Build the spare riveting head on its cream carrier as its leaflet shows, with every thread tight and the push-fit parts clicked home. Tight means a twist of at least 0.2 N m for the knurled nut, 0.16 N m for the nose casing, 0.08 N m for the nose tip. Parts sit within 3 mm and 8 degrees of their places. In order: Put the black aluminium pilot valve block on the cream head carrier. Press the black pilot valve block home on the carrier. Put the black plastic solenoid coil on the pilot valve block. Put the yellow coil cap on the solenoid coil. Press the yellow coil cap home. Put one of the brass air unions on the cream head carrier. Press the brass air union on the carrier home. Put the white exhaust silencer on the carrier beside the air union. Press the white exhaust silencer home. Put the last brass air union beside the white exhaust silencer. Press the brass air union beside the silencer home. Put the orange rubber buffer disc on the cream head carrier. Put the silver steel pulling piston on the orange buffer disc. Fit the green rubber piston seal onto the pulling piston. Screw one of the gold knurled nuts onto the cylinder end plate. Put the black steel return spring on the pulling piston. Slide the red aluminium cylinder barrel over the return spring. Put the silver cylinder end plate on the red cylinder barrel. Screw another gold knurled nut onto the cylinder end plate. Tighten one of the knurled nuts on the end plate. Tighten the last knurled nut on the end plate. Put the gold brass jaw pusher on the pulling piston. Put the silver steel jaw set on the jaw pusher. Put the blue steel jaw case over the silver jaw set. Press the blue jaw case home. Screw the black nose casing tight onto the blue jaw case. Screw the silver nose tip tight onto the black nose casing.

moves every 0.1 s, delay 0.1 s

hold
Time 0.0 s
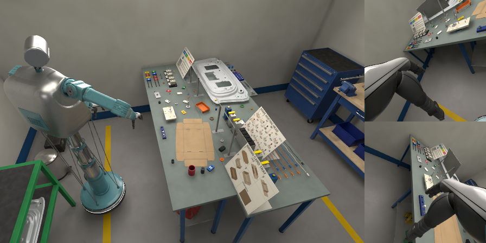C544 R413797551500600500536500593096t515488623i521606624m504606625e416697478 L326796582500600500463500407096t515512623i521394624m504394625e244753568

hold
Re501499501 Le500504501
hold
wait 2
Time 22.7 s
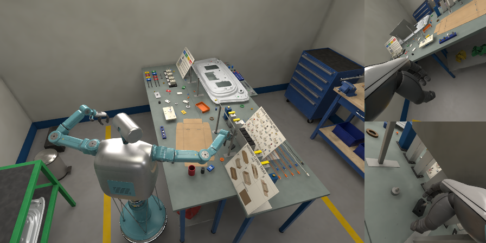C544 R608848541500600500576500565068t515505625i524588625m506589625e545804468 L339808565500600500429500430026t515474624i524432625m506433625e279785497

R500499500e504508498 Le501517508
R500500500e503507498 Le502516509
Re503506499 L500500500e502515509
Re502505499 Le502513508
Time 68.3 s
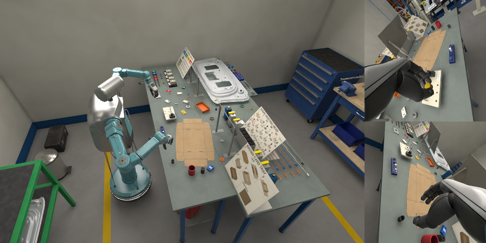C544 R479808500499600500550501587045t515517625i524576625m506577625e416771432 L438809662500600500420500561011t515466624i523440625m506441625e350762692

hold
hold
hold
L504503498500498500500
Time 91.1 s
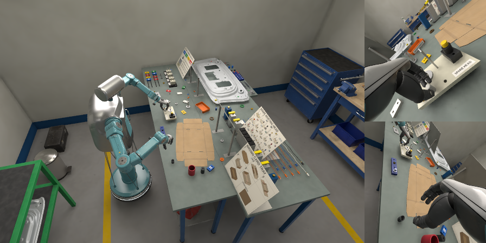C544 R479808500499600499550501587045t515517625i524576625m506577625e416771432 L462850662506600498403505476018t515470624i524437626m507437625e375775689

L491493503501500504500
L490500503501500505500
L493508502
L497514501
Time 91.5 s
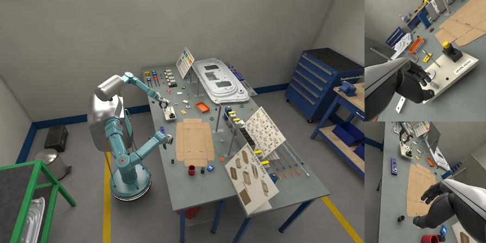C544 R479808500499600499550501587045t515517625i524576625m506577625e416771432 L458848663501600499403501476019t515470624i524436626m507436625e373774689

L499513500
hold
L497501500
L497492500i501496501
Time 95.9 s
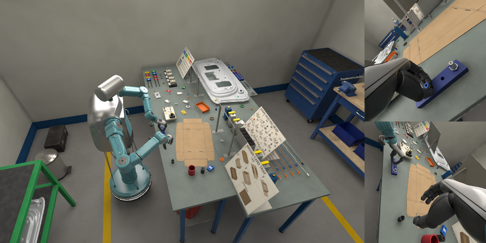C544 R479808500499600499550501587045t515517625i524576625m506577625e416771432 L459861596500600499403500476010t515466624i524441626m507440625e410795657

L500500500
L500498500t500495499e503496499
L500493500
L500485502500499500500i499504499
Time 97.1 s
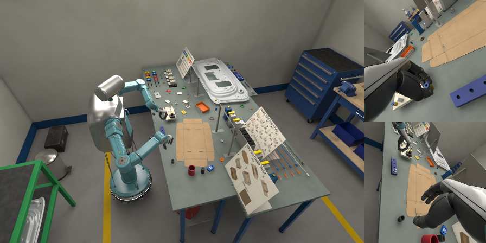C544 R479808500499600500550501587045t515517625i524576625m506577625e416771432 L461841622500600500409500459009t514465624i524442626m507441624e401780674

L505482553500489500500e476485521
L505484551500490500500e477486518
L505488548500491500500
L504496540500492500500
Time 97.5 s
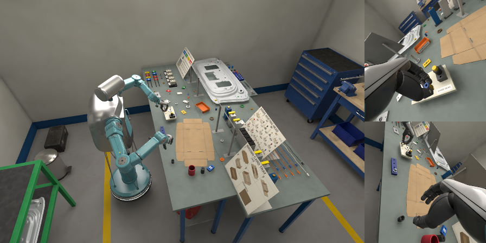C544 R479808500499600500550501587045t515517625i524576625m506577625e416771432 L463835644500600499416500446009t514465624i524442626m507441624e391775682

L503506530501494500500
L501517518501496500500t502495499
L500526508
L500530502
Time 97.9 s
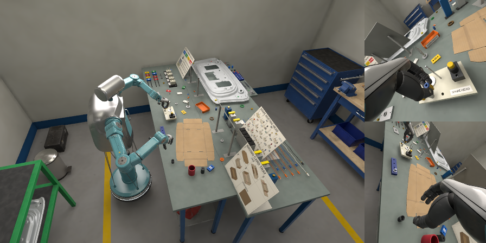C544 R479808500499600499550501587045t515517625i524576625m506577625e416771432 L464843653500600500420500440009t515465624i524442626m507441624e388777683

L500528500500500500500
L500522500e503507497
L500515499
L500508499
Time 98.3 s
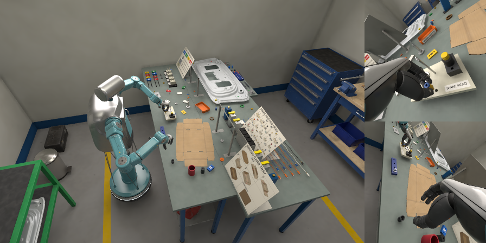C544 R479808500499600499550501587045t515517625i524576625m506577625e416771432 L464850653500600500420500440009t515465624i524442626m507441624e389781682

L500504500
hold
L500500500t502494498i499505498
hold
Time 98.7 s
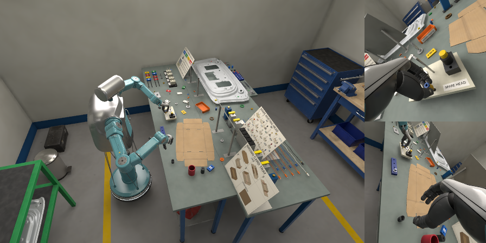C544 R479808500499600499550501587045t515517625i524576625m506577625e416771432 L464851653500600500420500440009t515465624i524442626m507441624e389781682

Lm499502500
L500501500499500500500t502494498
L499503500
L499506500t502493498
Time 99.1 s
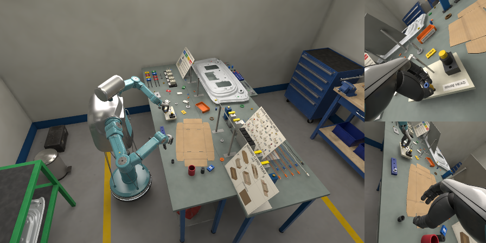C544 R479808500499600499550501587045t515517625i524576625m506577625e416771432 L464852652500600499420500440008t515465624i524442626m506442625e389781682

L500508500i499506498
L500509499
L500507500
L500504500t501493498i498506498
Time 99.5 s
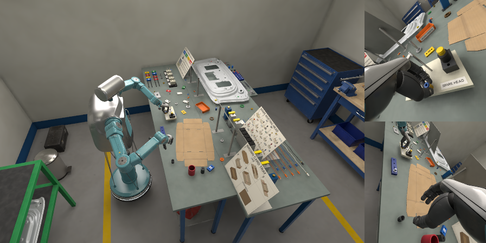C544 R479808500499600499550501587045t515517625i524576625m506577625e416771432 L464855652500600499420500440008t515465624i525442625m506442625e389783681

hold
hold
L500501500
L500502500
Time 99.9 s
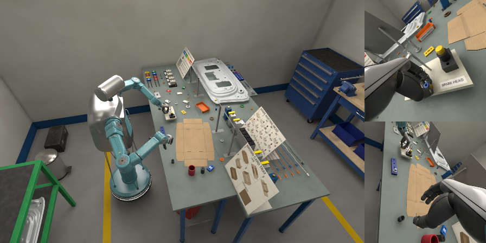C544 R479808500499600499550501587045t515517625i524576625m506577625e416771432 L464856652500600499420500440008t515465624i524442625m506442625e389783681

hold
hold
Lt501497499i499503499
Lt501500500i500499500m500501500
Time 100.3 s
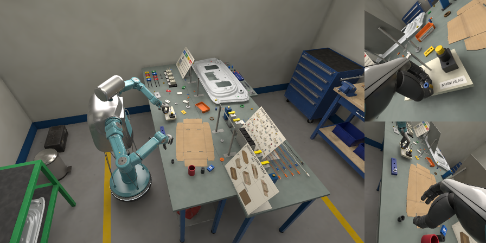C544 R479808500499600499550501587045t515517625i524576625m506577625e416771432 L464856652500600499420500440008t515465624i524442625m506442625e389783681

Lt500501500m500499500
Lt500501500i500498500m500498500
Lt500502500i500498500m500497500
L500499500t500503500i500497500m500496500
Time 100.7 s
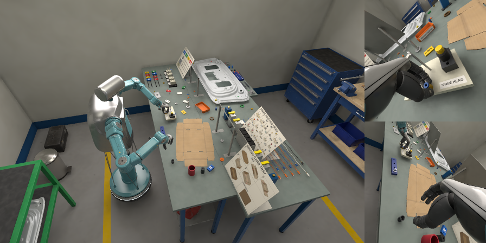C544 R479808500499600499550501587045t515517625i524576625m506577625e416771432 L464856652500600499420500440012t515467624i524439626m506440625e389783681

L500492500i500497500
L500484500t500502500i500497500m500497500
L497484500
L493489499t500501500
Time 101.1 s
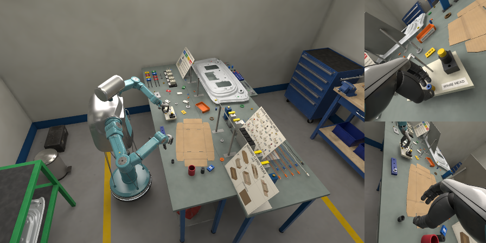C544 R479808500499600499550501587045t515517625i524576625m506577625e416771432 L463851652500600499420500440019t515470624i524436626m506436625e388781682

L490495499
L489500499m501500500
L492508499501500500500
L497514499
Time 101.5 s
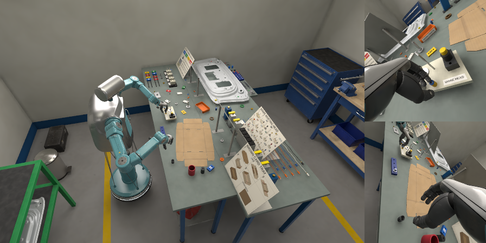C544 R479808500499600499550501587045t515517625i524576625m506577625e416771432 L460851652501600500420501440019t515470624i524436625m507436625e386781683

L499513499e503502498
hold
L497502499i501497501
L497492499
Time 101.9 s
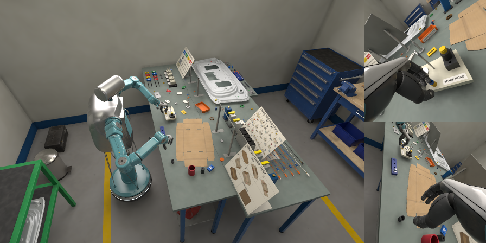C544 R479808500499600499550501587045t515517625i524576625m506577625e416771432 L460851652502600500420502440019t515470624i524436625m507436625e386781683

L499491499i500498501
hold
L500499500i500501500
hold
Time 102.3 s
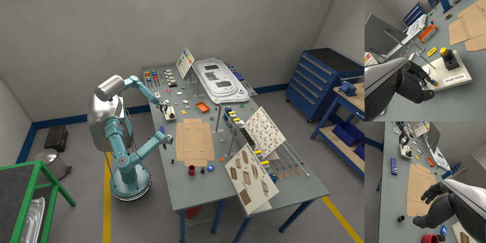C544 R479808500499600499550501587045t515517625i524576625m506577625e416771432 L459849652500600500420500441020t515470624i524435626m507436625e386780684

hold
hold
L497496501500504500500t500503500i500497499m500497500
L495490502500509500500t500509500i500492499m500491500
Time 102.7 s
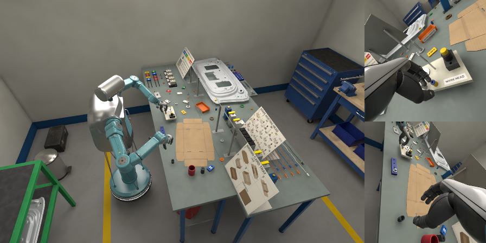C544 R479808500499600499550501587045t515517625i524576625m506577625e416771432 L459848652500600500418500442021t515471624i524435625m507435625e385779684

L490482505500516500500t500514500i500487500m500486500
L486475506500522500500t500515500i500486500m500485500
L482468508500529500500
L480464509499533500500i500495500
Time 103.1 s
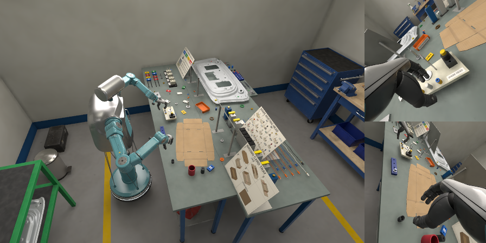C544 R479808500499600500550501587045t515517625i524576625m506577625e416771432 L454839654500600500405500470052t515487624i524420625m507419625e373772690

L479462510499535501500
L480461510500536501500
L480461510500536500500
L480462510499535500500
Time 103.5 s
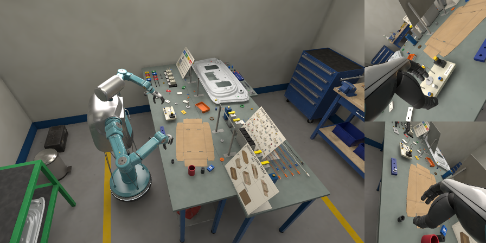C544 R479808500499600500550501587045t515517625i524576625m506577625e416771432 L445823659500600501402500520056t515488624i524418625m507417625e356765692

L482465509499532500500
L485470507499527500500
L489478505499520501500
L493486503499513501500
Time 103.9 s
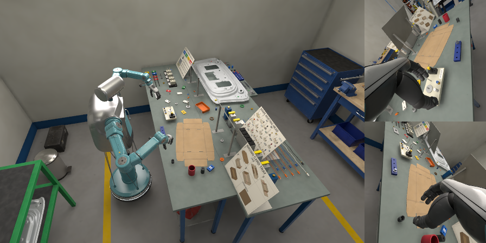C544 R479808500499600499550501587045t515517625i524576625m506577625e416771432 L438810662501600500417501556056t515488624i524418625m507417625e350762692

L497493502500506501500
L499498501500502500500
hold
hold
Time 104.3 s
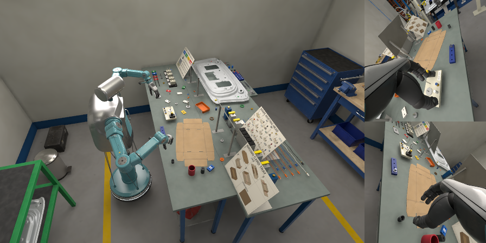C544 R479808500499600499550501587045t515517625i524576625m506577625e416771432 L438808662501600500420501561056t515488624i524418625m507417625e350762692

hold
B500497506
B500492515
B500486526
B500481537
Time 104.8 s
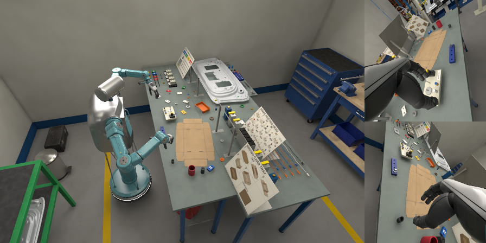C544 R481808502499600499547501588045t515517625i524576625m506577625e422771431 L435808663501600500419501558056t515488624i524418625m507417625e345762689

L500500499 B501475547
B501471555
B501467562
B501464568
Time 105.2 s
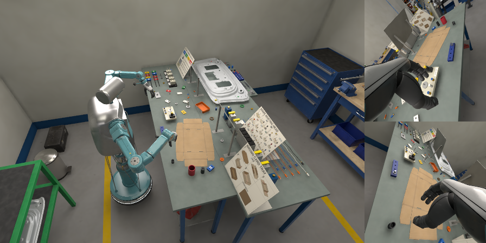C544 R491808510499600499534501594045t515517625i524576625m506577625e445771432 L421809662501600500411501545056t515488624i524418625m507417625e327762673

B502461573
B502459576
B503459578
B503459579
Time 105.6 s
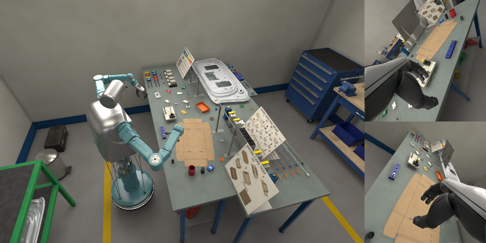C544 R504808524500600499512501599045t515517625i524576625m506577625e478771438 L402808657501600500403501524056t515488624i524418625m507417625e307762646

B502460577
B502461574
B502463569
B501467563
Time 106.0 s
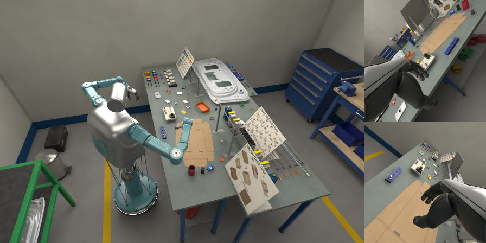C544 R513808542500600499488501599045t515517625i524576625m506577625e507771452 L383808647501600500400501501056t515488624i524418625m507417625e294762616

B501471556
B501475548
B500480538
B500485528
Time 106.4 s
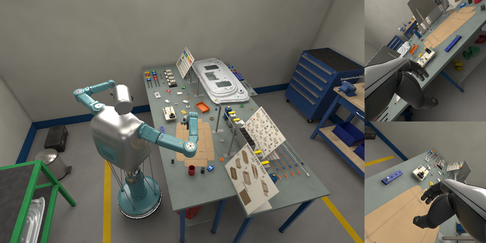C544 R517808556500600499472501596045t515517625i524576625m506577625e524771465 L372808639501600500401501484056t515488624i524418625m507417625e289762594

B500491518
hold
hold
hold
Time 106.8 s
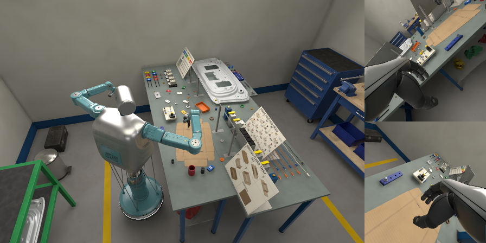C544 R518808560500600499468501595045t515517625i524576625m506577625e527771468 L369808636501600500402501480056t515488624i524418625m507417625e288762590

hold
hold
hold
hold
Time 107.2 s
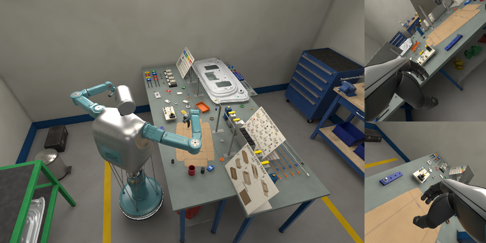C544 R518808560500600499468501595045t515517625i524576625m506577625e527771467 L369808636501600500402501480056t515488624i524418625m507417625e288762590

R504502497500503500500
R510506494500508500500
R518511488500515500500
R525515484500521500500
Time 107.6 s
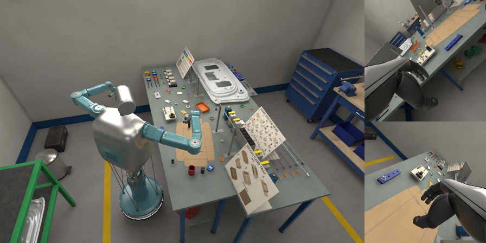C544 R522811557500600499479501598045t515517625i524576625m506577625e526765463 L369808636501600500402501480056t515488624i524418625m507417625e288762590

R533520479500527500500
R538523476500531499500
R540524474500533499500
R540524473500533499500
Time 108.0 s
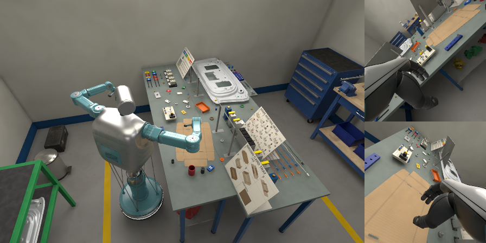C544 R537820547500600499522501598045t515517625i524576625m506577625e522750456 L369808636501600500402501480056t515488624i524418625m507417625e288762590

R541525473500533499500
R542525474500533499500
R542525474500534500500
R541525474500534499500
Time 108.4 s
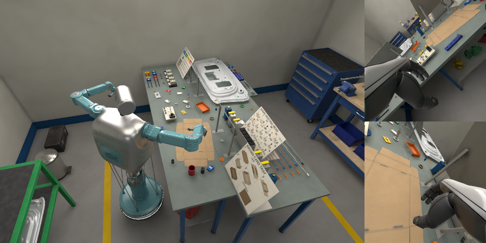C544 R554830536499600499564501577045t515517625i524576625m506577625e522749455 L369808636501600500402501480056t515488624i524418625m507417625e288762590

R541525474500534499500
R541525474500534499500
R542525474500534499500
R542525475500534499500
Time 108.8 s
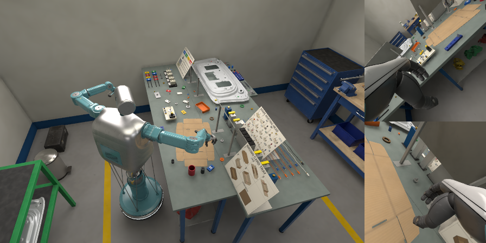C544 R571840525499600500593501538045t515517625i524576625m506577625e523756457 L369808636501600500402501480056t515488624i524418625m507417625e288762590

R541526474499534499500
R540525475499534499500
R535522478499530499500
R530519482500525499500
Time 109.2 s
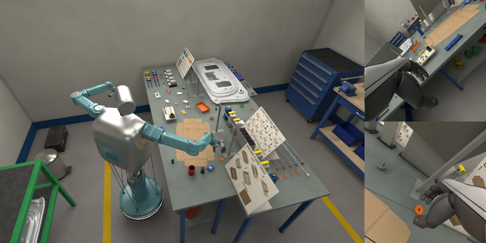C544 R587850515500600499600500492045t515517625i524576625m506577625e526769462 L369808636501600500402501480056t515488624i524418625m507417625e288762590

R521514487500518499500
R513509492500512500500
R506504497499506500500
hold
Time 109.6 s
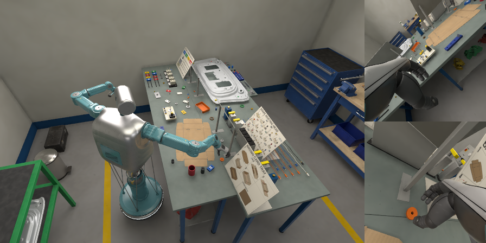C544 R594855510500600499596500473045t515517625i524576625m506577625e526776466 L369808636501600500402501480056t515488624i524418625m507417625e288762590

hold
hold
R499507500
R499514500500500499500
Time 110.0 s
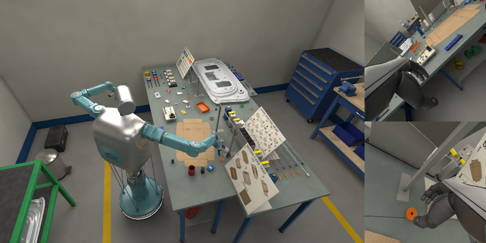C544 R594856510500600499596500473045t515517625i524576625m506577625e526777467 L369808636501600500402501480056t515488624i524418625m507417625e288762590

R499522499
R499526500500500499500t500504500i499497500m500497500
R499523500t500506500i499495500m500492500
R499516500t500506500i500495500
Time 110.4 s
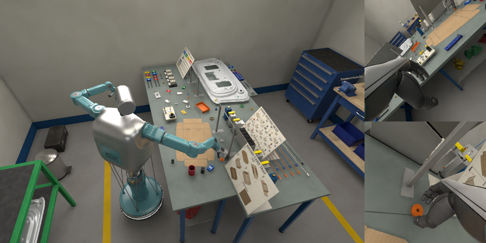C544 R594865510501600499596499473039t515520625i524574625m506574625e525783469 L369808636501600500402501480056t515488624i524418625m507417625e288762590

R500508500t500505500i500495500m500495500
Rt500505500i500495500m500496500
Rt500505500i500496500
Rt500505499i500499500m500498499
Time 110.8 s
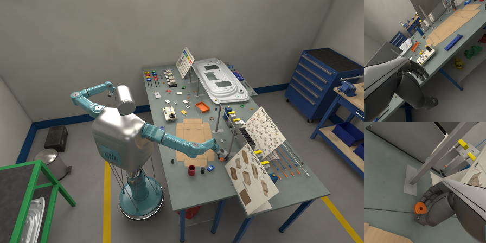C544 R593866511501600499596499473030t515523625i524568626m506568626e525784470 L369808636501600500402501480056t515488624i524418625m507417625e288762590

R500502499t501506498i500499499m500498499
Rt501508498i500497499m500496499
hold
R500498500
R500493500
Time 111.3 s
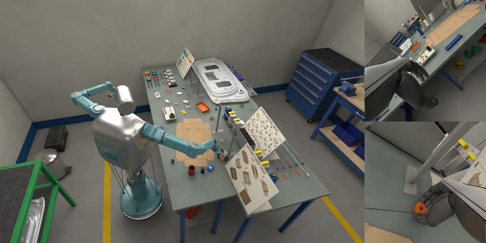C544 R593867510501600499596499473028t515524624i524568625m506567625e525784470 L369809636501600500402501480056t515488624i524418625m507417625e288762590

R499485501500498500500t500505500
R495477503500495500500m500498500
R488471507500490500500m500498499
R480468513500483500500t500505499
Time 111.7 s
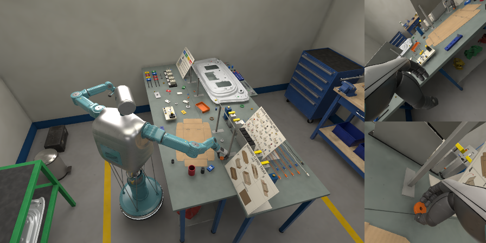C544 R592860511502600499597498478028t515524625i524568625m506567626e526777465 L369808636501600500402501480056t515488624i524418625m507417625e288762590

R472469519500476501500
R465472523500470501500t500506499
R460474525500466501500
R459475526500465501500m500497500
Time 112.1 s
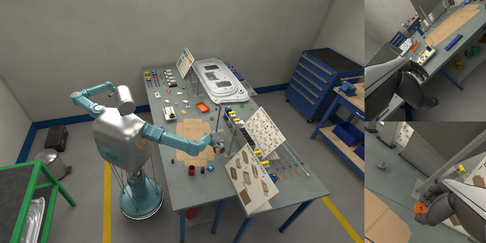C544 R580847519502600499599498514028t515524625i524568625m506567625e525761459 L369808636501600500402501480056t515488624i524418625m507417625e288762590

R459476527500464502500e494473491
R458476527500464502500m500497499e494480492
R459475527500464501500e494480493
R459474527500464501500e496483498
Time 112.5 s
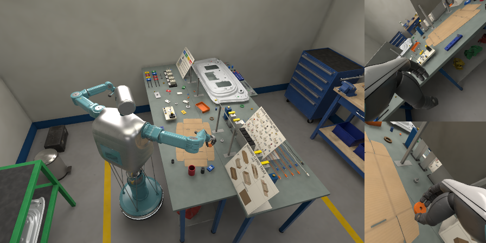C544 R562837531501600499579500561028t515524625i524568625m506567625e522751455 L369808636501600500402501480056t515488624i524418625m507417625e288762590

R459475527500464501500
R459474528500464501500
R459475527500464501500
R459475527500464501500
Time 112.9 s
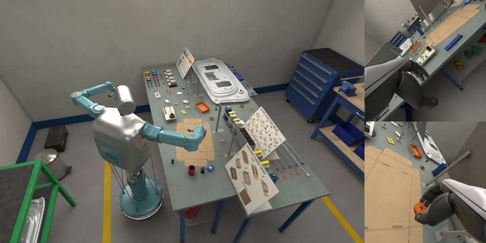C544 R545826542501600499539501592028t515524625i524568625m506567625e522747456 L369808636501600500402501480056t515488624i524418625m507417625e288762590

R459475528500464502500
R458474528500464502500
R461476527501466501500
R466478523501470501500
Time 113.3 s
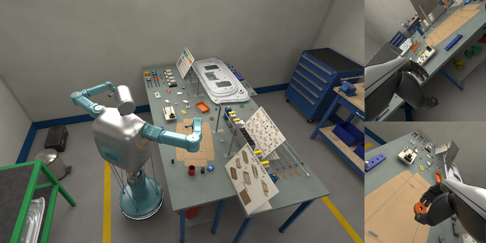C544 R528816553501600499489501599028t515524625i524568625m506567625e525760460 L369808636501600500402501480056t515488624i524418625m507417625e288762590

R473483518500477501500
R482488512500484501500
R490494507500491500500t501506499
R496498503t501505499i499498500
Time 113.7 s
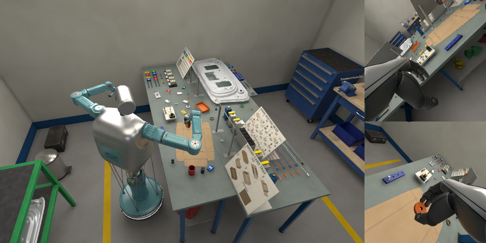C544 R518809559500600499460501592028t515524625i524568625m506567625e527775469 L369809636501600500402501480056t515488624i524418625m507417625e288762590

hold
R500500500500500501500
hold
hold
